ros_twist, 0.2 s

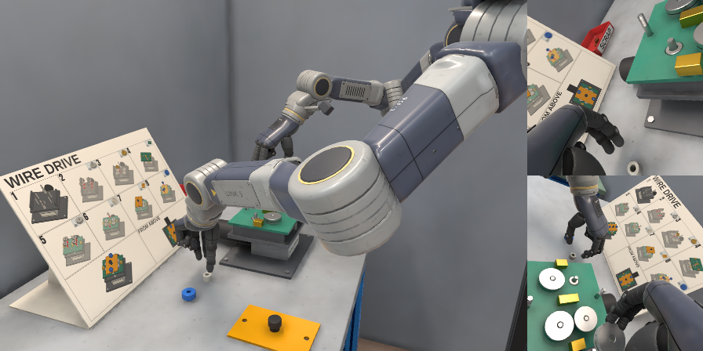R 495 -79 169, 0 0 -100, 70 71 0, 30, tips 15 24 124, 24 69 125, 7 70 125, -10 42 56, -22 42 51. L 559 161 51, 0 0 -100, -70 71 0, 38, tips 15 -20 124, 24 -73 126, 7 -73 126, -10 -40 66, -21 -39 60. Base. Camera 190 797 486, 34 -88 -33, -93 -35 0

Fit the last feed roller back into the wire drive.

right_twist: {linear: {x: 0.004, y: 0.227, z: 0.005}, angular: {x: -0.01, y: 0.02, z: 0.04}}
right_gripper: {position: 0.016}
right_thumb: {thumb_x: 0.000, thumb_y: 0.000, thumb_z: 0.000}
right_index: {index_x: 0.000, index_y: 0.000, index_z: 0.000}
right_middle: {middle_x: 0.000, middle_y: 0.000, middle_z: 0.000}
right_ring: {ring_x: 0.000, ring_y: 0.000, ring_z: 0.000}
right_little: {little_x: 0.000, little_y: 0.000, little_z: 0.000}
left_twist: {linear: {x: -0.002, y: -0.001, z: 0.000}, angular: {x: 0.00, y: 0.00, z: 0.00}}
left_gripper: {position: 0.038}
left_thumb: {thumb_x: 0.000, thumb_y: 0.000, thumb_z: 0.000}
left_index: {index_x: 0.000, index_y: 0.000, index_z: 0.000}
left_middle: {middle_x: 0.000, middle_y: 0.000, middle_z: 0.000}
left_ring: {ring_x: 0.000, ring_y: 0.000, ring_z: 0.000}
left_little: {little_x: 0.000, little_y: 0.000, little_z: 0.000}
cmd_vel: {linear: {x: 0.000, y: 0.000}, angular: {z: 0.00}}
